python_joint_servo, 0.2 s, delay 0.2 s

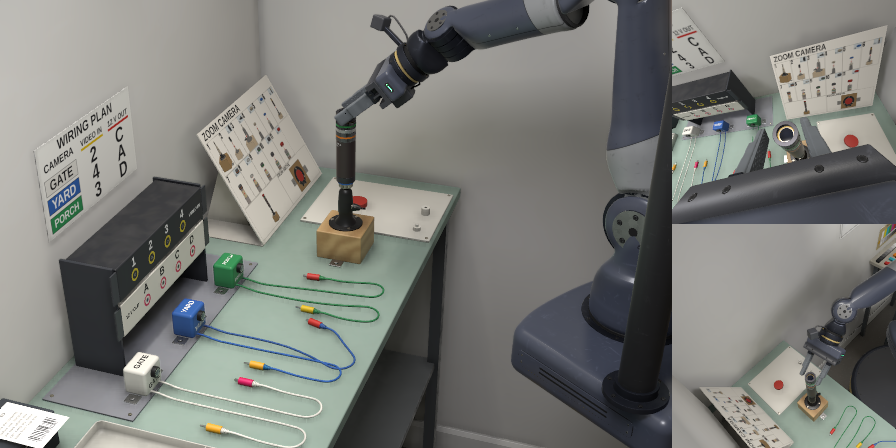R joints -10 18 96 49 31 114, 561 179 269, 57 50 -65, 66 -75 0, 48. Torso joints 406. Camera -671 1115 912, 70 -52 -49, -60 -80 0
arm.servo_j([-0.179, 0.316, 1.673, 0.862, 0.537, 1.985])
arm.gripper.move(0.048)
torso.move(0.406)

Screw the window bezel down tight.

arm.servo_j([-0.203, 0.335, 1.575, 0.574, 0.663, 2.235])
